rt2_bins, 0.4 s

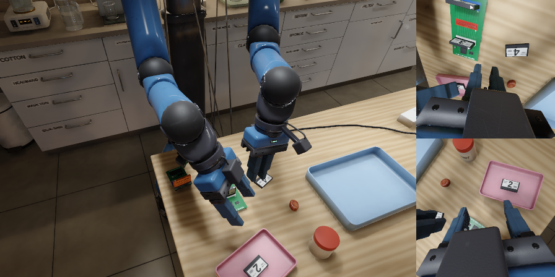R 701 -180 962, 43 37 -82, 66 -75 1, 64. L 630 -97 944, 16 -20 -97, 1 98 -20, 18. Camera 942 -363 1445, -65 29 -70, 41 91 0

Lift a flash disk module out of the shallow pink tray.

0 180 123 116 131 126 74 80 128 128 128 128 128 128 206
